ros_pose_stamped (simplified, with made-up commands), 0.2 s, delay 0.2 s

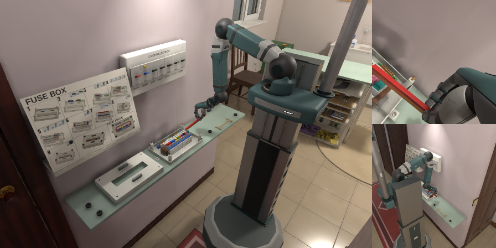R 36 -428 132, -1 -9 -100, 0 -100 9, 5, tips 15 35 124, 21 55 125, 4 55 125. Base. Camera 1059 335 936, -63 -54 -56, -66 75 3
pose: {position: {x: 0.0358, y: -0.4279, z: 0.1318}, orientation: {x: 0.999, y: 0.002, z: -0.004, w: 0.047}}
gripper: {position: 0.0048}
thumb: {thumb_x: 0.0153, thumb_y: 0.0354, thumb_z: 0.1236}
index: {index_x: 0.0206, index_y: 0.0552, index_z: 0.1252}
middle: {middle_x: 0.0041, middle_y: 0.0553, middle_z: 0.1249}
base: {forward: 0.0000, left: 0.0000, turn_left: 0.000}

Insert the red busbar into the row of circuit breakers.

pose: {position: {x: 0.0454, y: -0.4277, z: 0.1301}, orientation: {x: 0.999, y: 0.005, z: -0.010, w: 0.047}}
gripper: {position: 0.0000}
thumb: {thumb_x: 0.0160, thumb_y: 0.0439, thumb_z: 0.1208}
index: {index_x: 0.0210, index_y: 0.0499, index_z: 0.1229}
middle: {middle_x: 0.0044, middle_y: 0.0525, middle_z: 0.1233}
base: {forward: 0.0637, left: 0.0000, turn_left: -0.002}
